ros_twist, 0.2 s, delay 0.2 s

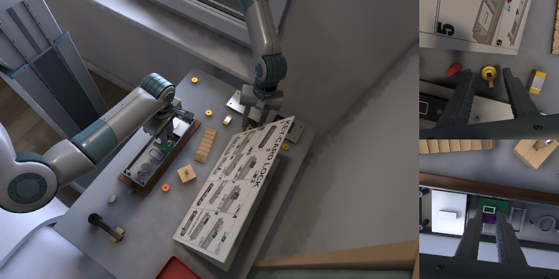R 404 26 69, 0 -1 -100, 1 -100 1, 21. L 623 240 62, 4 -11 -99, -92 -39 0, 45. Base. Camera 704 -259 852, -20 41 -89, 85 52 5

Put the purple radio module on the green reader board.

right_twist: {linear: {x: 0.000, y: 0.000, z: 0.000}, angular: {x: 0.00, y: 0.00, z: 0.00}}
right_gripper: {position: 0.012}
left_twist: {linear: {x: 0.000, y: 0.000, z: 0.000}, angular: {x: 0.00, y: 0.00, z: 0.00}}
left_gripper: {position: 0.045}
cmd_vel: {linear: {x: 0.000, y: 0.000}, angular: {z: 0.00}}
